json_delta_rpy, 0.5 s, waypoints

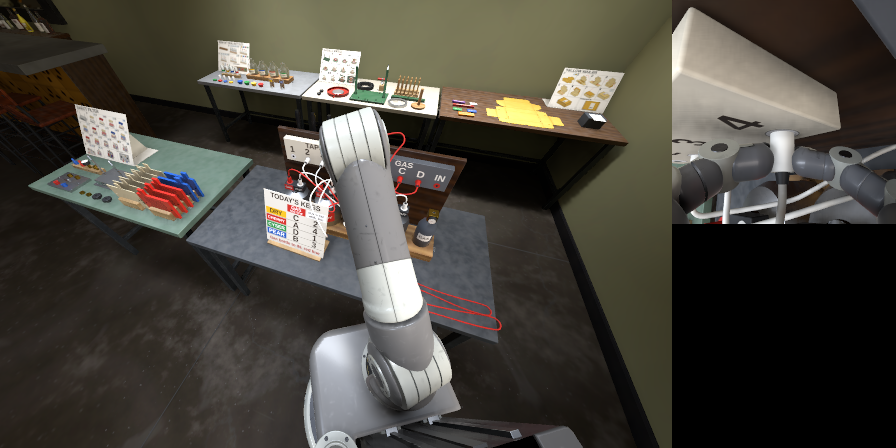R 833 -26 1052, 83 12 -54, -39 -57 -72, 11, tips 0 -19 157, 30 107 171, 0 15 159, -30 95 176. Base. Camera 13 143 1669, 62 -12 -77, -19 -98 0

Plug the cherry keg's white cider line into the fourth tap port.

{"arm": {"position": {"x": 0.2, "y": -1.0, "z": -0.1}, "rotation": {"roll": 0.0, "pitch": -0.1, "yaw": 0.0}, "grip": 0.00, "thumb": {"thumb_x": 0.0, "thumb_y": 14.3, "thumb_z": -7.6}, "index": {"index_x": 0.0, "index_y": 1.6, "index_z": -1.5}, "middle": {"middle_x": 0.0, "middle_y": -22.7, "middle_z": -12.0}, "ring": {"ring_x": 0.0, "ring_y": -0.2, "ring_z": 0.1}}}
